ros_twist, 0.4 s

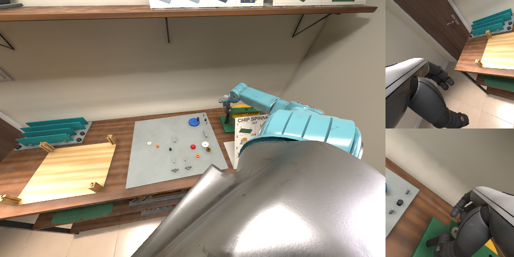R 352 -691 165, 0 0 -100, 68 -74 0, 21, tips 17 22 107, 17 72 108, 6 44 72. L 412 401 463, 0 0 -100, -97 -26 0, 60, tips 15 -9 125, 23 -84 126, 7 -85 126. Base. Head -49 48. Camera 74 -59 703, 45 -51 -74, -75 -66 0

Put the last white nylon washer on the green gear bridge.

right_twist: {linear: {x: 0.012, y: 0.019, z: 0.000}, angular: {x: -0.01, y: 0.00, z: 0.02}}
right_gripper: {position: 0.021}
right_thumb: {thumb_x: 0.000, thumb_y: 0.000, thumb_z: 0.000}
right_index: {index_x: 0.000, index_y: 0.000, index_z: 0.000}
right_middle: {middle_x: 0.000, middle_y: 0.000, middle_z: 0.000}
left_twist: {linear: {x: 0.000, y: 0.000, z: 0.000}, angular: {x: 0.00, y: 0.00, z: 0.00}}
left_gripper: {position: 0.060}
left_thumb: {thumb_x: 0.000, thumb_y: 0.000, thumb_z: 0.000}
left_index: {index_x: 0.000, index_y: 0.000, index_z: 0.000}
left_middle: {middle_x: 0.000, middle_y: 0.000, middle_z: 0.000}
cmd_vel: {linear: {x: 0.000, y: 0.000}, angular: {z: 0.000}}
head: {pan: 0.00, tilt: 0.00}
